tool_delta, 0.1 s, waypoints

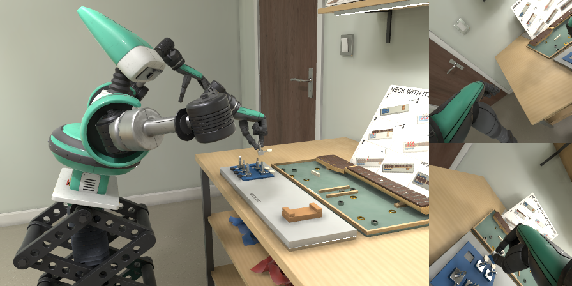R 127 322 1228, 26 95 -16, 90 -18 40, 0, tips 15 36 124, 16 54 126, 7 45 63, -10 43 56, -22 42 52. L -82 208 1538, 0 100 0, -97 0 -26, 96, tips 15 12 123, 21 -106 124, 4 -106 125, -13 -107 122, -28 -104 102. Base. Camera 432, -1 25 97, 100 5 0

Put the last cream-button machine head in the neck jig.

R523493498497500492501t501508498i501491497m500499500r500500501l500500500 L500500500500500500500 B500500500
